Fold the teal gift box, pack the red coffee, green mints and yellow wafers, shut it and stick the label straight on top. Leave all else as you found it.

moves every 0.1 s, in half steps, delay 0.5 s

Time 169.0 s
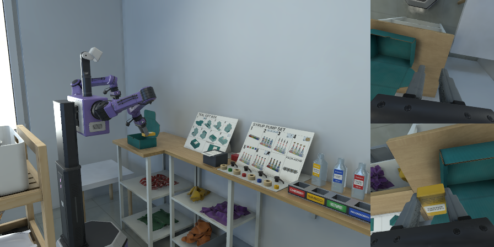C511 R420622774534591526438501578048e439540688 L357577829514598511438500579030e270535847

R443544587503502501500e447540590
R468570557e466552564
R489590531e482560545
R502598514e490562533
R504586505e494554522
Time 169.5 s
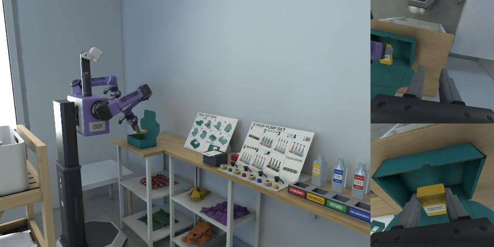C511 R399624803535591524441501581048e428538726 L357577829514599511438500579030e270535847

R505564502500500500510
R503536501500500500508
hold
R500504500
hold
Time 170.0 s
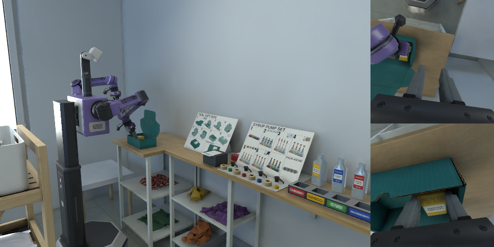C511 R394644814534591525442500581048e419552742 L357577829514598511438500579030e270535847

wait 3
R499462498
R498424496e507456482
R498390490e513436469
R499378477498500501500e514428457
R508378457497500503500e523424440
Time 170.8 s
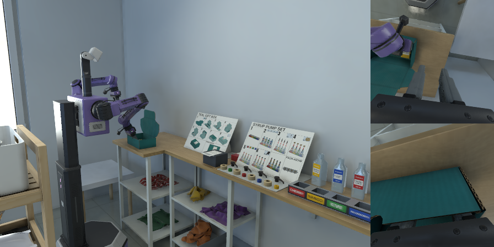C511 R394648814534591525442500581056e419555743 L357577829514598511438500579030e269535847

R518388436495498504500e532430421
R537404413494498507500e544442399
R549416395492498508500e550454377
R557422383491500510500e548466362
R557426378491500510500e542478352
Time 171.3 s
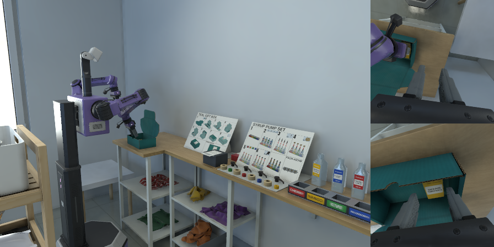C511 R394632812534591525442500581056e421545738 L357577829514598510438500579030e269535847

R557428378491500510500e530488346
R557428378491498508500e519500344
R559428377489498509500e506510345
R559428377489498509500e494520348
R557428378489500511500e484530355
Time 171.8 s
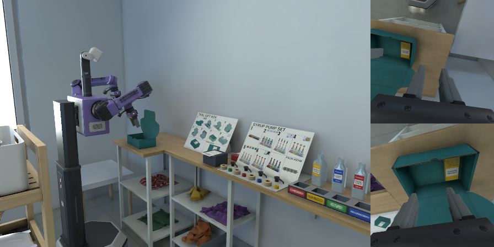C511 R402609793529593522440499580056e431532714 L357577829514598510438500579030e269535847

R557428378489500511500e475538365
R558426380489498511500e471544380
R554432386491498508500
R538454421492498506500
hold
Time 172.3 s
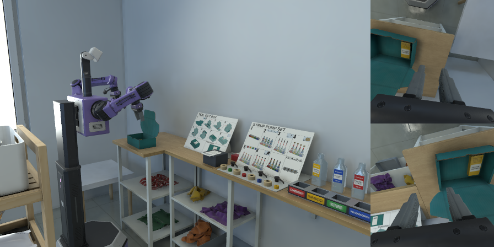C511 R416591762521596517439499579056e434534671 L357577829514598510438500579030e269535847

hold
R501500502
hold
hold
B500500496
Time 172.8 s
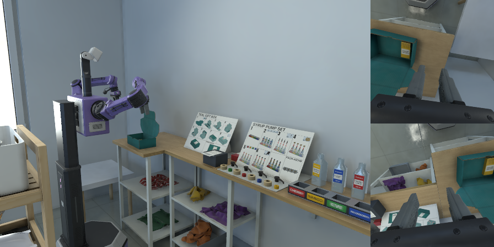C511 R427577740514598513438499579056e429542652 L357577829514598511438500579030e269535847

B500500489
B500500481
B500500473
R501500497 B500500466
L501498497 B500500459
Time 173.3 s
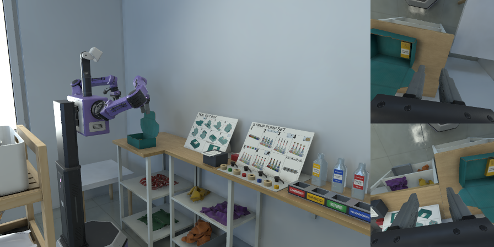C511 R428577739514598511438500579056e428542651 L357577829514598511438500579030e270535847

B500500452
R499500498 B500500446
L502500499 B500500441
B500500436
R499500498 B500500430
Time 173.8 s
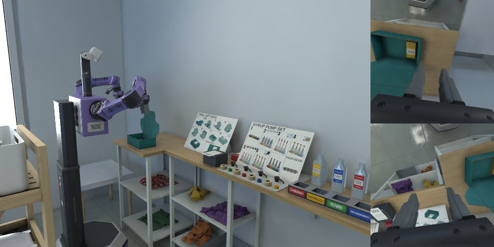C511 R428577730515598509445500583056e422542643 L364577826515598509445500583030e279535851

B500500426
B500500423
L499500498 B500500421
B500500418
R500500500500502500500 B500500416
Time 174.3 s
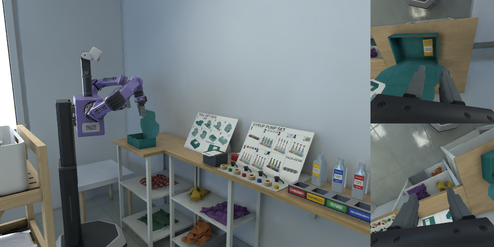C511 R426577704516598506466500594056e397542619 L387577812516599506466500594030e313534857

B500500416
B500500416
B500500417
R498498501 B500500418
B500500420
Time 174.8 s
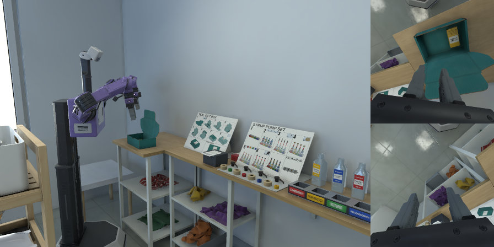C511 R415577674517598501495500600056e361542601 L409577789517599501495500600030e352534852

B500500423
B500500427
B500500432
B500500437
B500500442
